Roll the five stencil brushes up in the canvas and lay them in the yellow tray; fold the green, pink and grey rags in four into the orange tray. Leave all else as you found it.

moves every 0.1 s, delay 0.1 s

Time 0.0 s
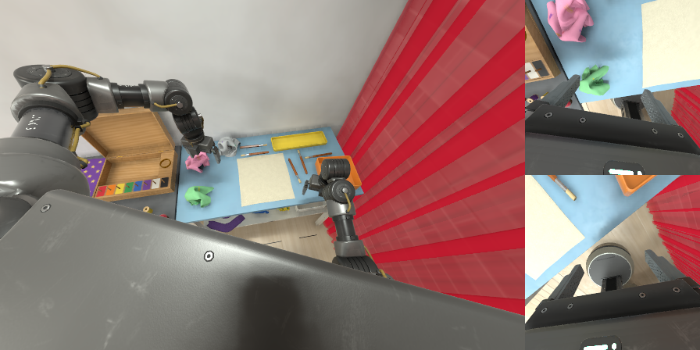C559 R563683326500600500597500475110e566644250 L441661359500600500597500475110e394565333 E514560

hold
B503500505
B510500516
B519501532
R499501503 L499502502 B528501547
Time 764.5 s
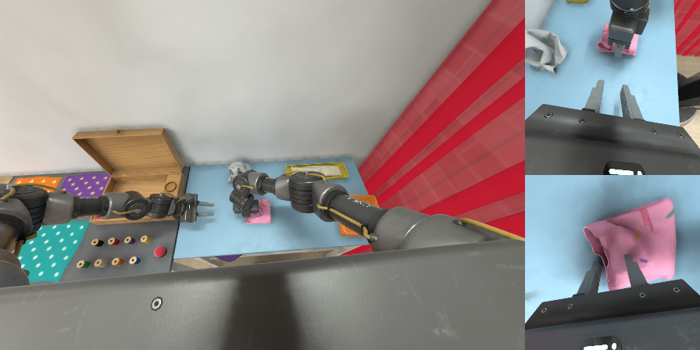C557 R487714327508599510600492502037e535616307 L448690322570568520508521403030e369593282 E495557

R506501500
R505501500500500499490
R505502500500500500490
R504502500500500500495
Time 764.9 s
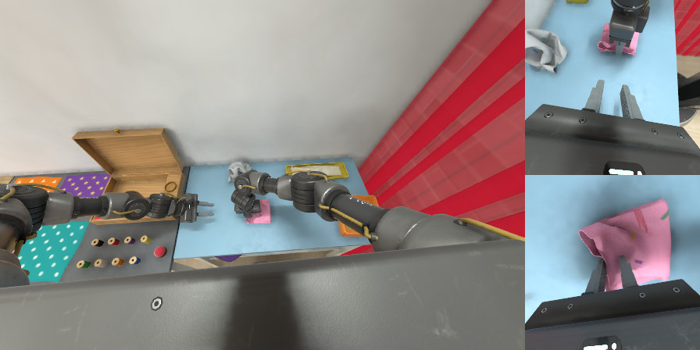C557 R489714327509599510600491502021e537616307 L447690322570568520508521403030e368593282 E495557

R504501500
R504502500500500500492
R507502500500500500492
R509502500500500500495
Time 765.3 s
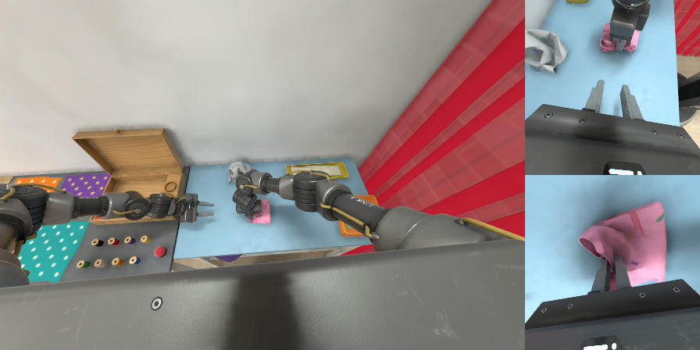C557 R491714327509599510600491502009e538616308 L448690322570568520508521403030e369593282 E495557

R508502500500500500495
hold
hold
hold
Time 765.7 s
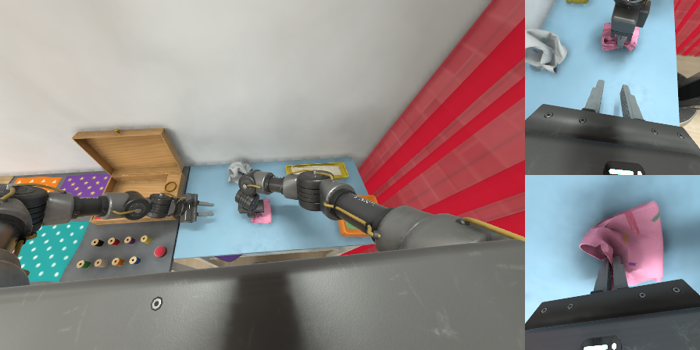C557 R493714327508599510600491502005e541617308 L447690322570568520508521403030e368593282 E495557

R502501500
R502500500
R502498500
R502495500
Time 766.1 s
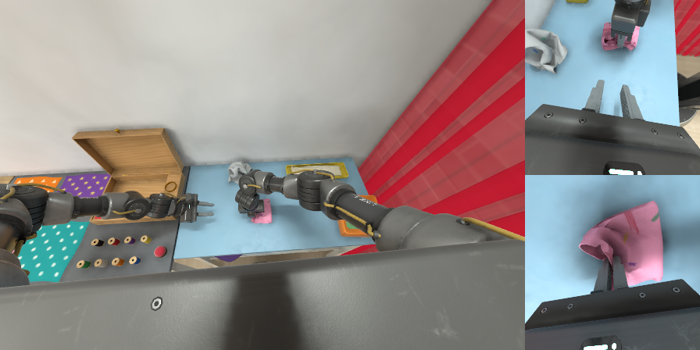C557 R493714327509599510600491502005e542617308 L448690322570568520508521403030e369593282 E495557

R502493501
R502491501
R502491500
R502491500
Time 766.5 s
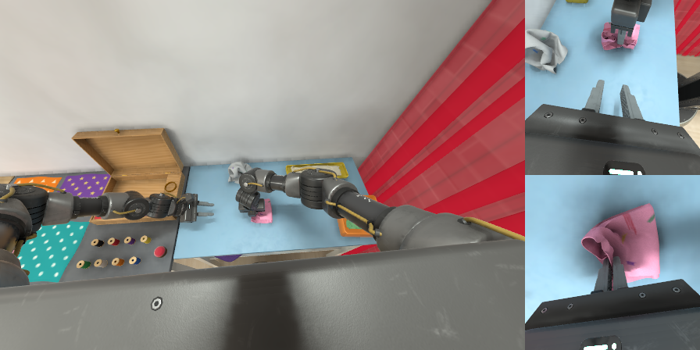C557 R494711327509599510600491502005e543616309 L447690322570568520508521403030e368593282 E495557

R502492500
R501492500
R501495500
R500497500
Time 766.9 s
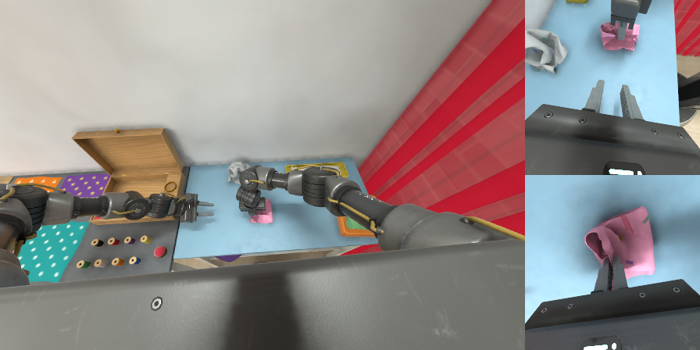C557 R494707327509599510600491502005e545615311 L447690322570568520508521403030e368593282 E495557

hold
hold
hold
R499505500
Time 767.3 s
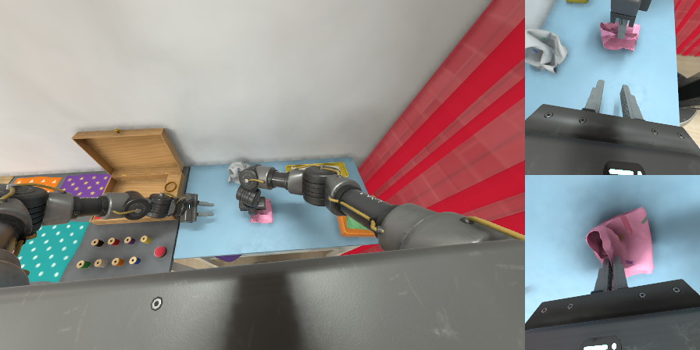C557 R495707327509599510600491502005e545615311 L447690322570568520508521403030e368593282 E495557

R498510500
R497511499
R497509498
R498506498
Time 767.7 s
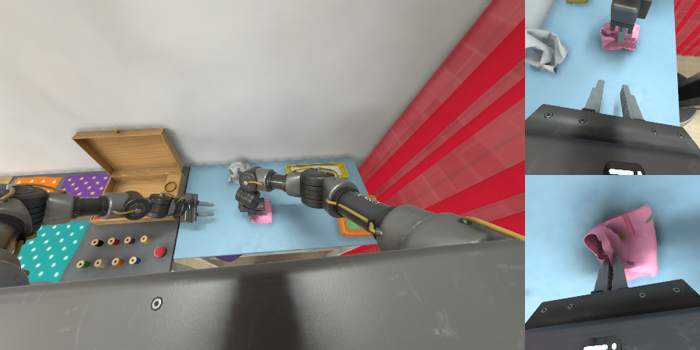C557 R493710327509599510600491502005e543616310 L447690322570568520508521403030e368593282 E495557

R499504499500500500510
R497502500500500500509
R493500499500500500525
R491499498
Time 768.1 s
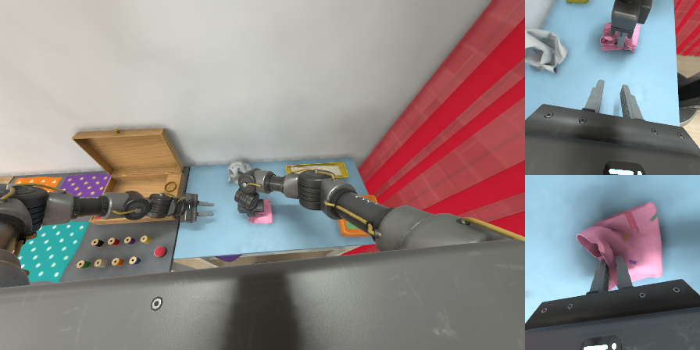C557 R492712327509599510600491502014e542617309 L447690322570568520508521403030e368593282 E495557

R491499498500500500532
R491500498
R491500499
R495500499
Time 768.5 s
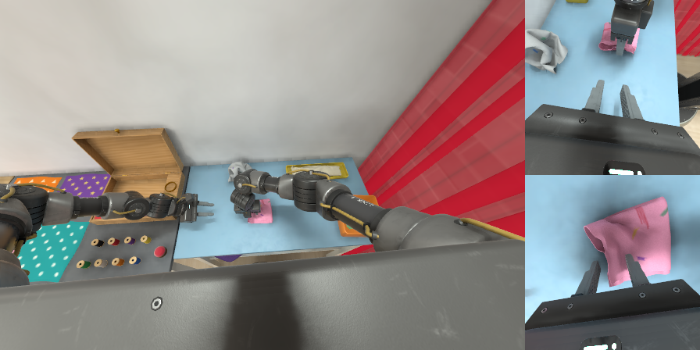C557 R488712326509599510600491502046e538616307 L447690322570568520508521403030e368593282 E495557

R498499500
hold
hold
hold
R504500499
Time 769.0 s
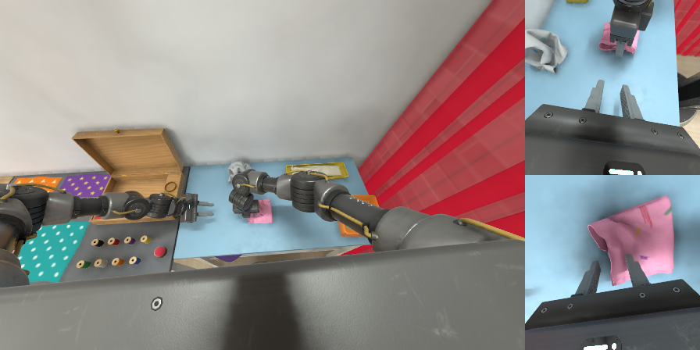C557 R487711326509599510600491502046e536616307 L447690322570568520508521403030e368593282 E495557

R507500499
R507502500
R505505501
R502506500
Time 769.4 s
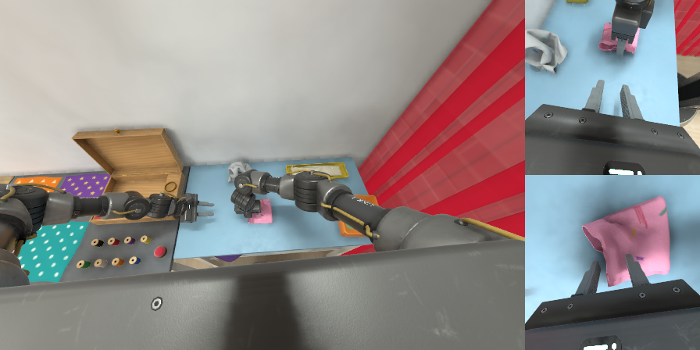C557 R490712326509599510600491502046e538616307 L447690322570568520508521403030e368593282 E495557

R500506500
hold
hold
hold
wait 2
